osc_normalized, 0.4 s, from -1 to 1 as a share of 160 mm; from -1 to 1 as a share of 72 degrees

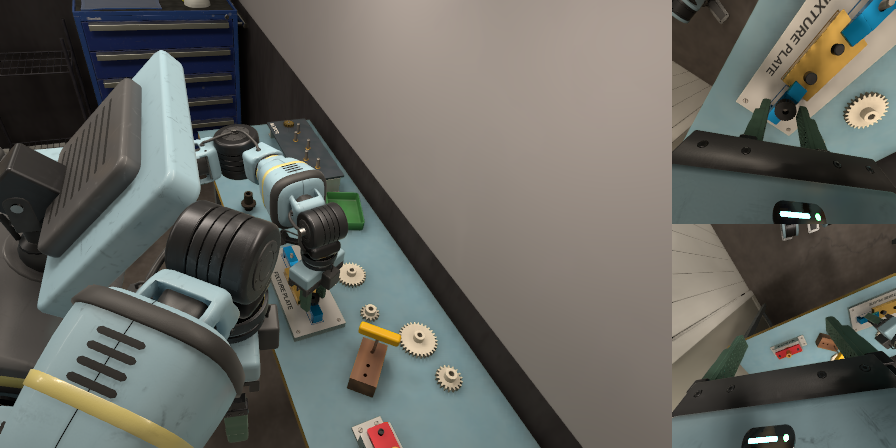R 377 -210 309, 0 0 -100, 0 100 0, 110. L 531 80 57, 0 0 -100, 77 64 0, 37. Base. Camera 390 -459 777, 22 71 -67, 98 -19 11

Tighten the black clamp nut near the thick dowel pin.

[0.000, 0.000, 0.000, 0.000, 0.000, 0.000, -1.00, 0.000, 0.000, 0.000, -0.001, 0.003, 0.548, 0.32, 0.000, 0.000, 0.000]
